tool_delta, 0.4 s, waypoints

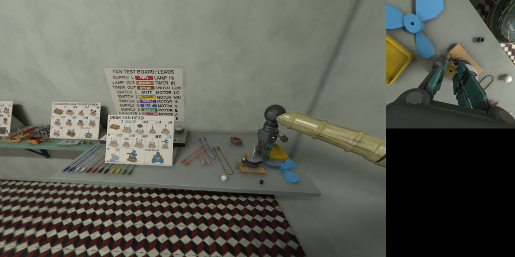R 384 446 572, 0 100 0, -91 0 -41, 23. Base. Camera 557, 0 46 89, 100 0 0

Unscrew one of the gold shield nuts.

R500499499500500530510 B500500500
